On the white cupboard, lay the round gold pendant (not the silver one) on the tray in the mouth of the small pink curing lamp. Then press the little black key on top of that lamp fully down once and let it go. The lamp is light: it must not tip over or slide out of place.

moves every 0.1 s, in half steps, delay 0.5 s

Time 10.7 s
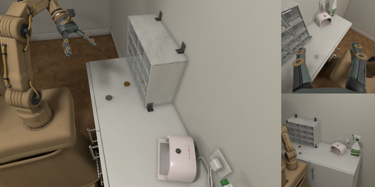C550 R451609393561555443440484421106t500437622i510562623m490562623e409580372

R503500497
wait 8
Rt500501500
Rt500500499
Rt500510503
Rt500529507
Rt500530506
Rt500533502
Rt500533497
Rt500532494
Rt500530490
Rt500523489
Rt500516488
Rt500512488
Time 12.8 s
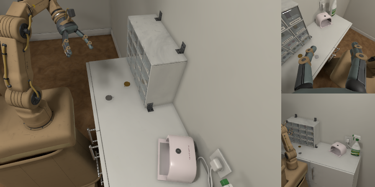C550 R451609393561555443440484421081t500467628i510562623m490562623e409580372

Rt500509487
Rt500506489
hold
R504502498
R505502497
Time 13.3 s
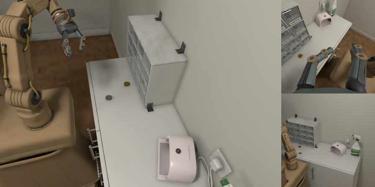C550 R451609393561555443440484421041t500507616i510562623m490562623e409580372

hold
hold
hold
R509516511499492504500
R516536524499484510500
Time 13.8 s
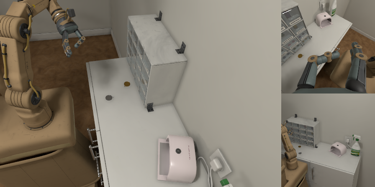C550 R451609393561555443440484421031t500517602i510562623m490562623e409580372

R524554533498476514500
R532568540499470517500
R534576544500468518500
R534576544502468520500
R534574544502466520500
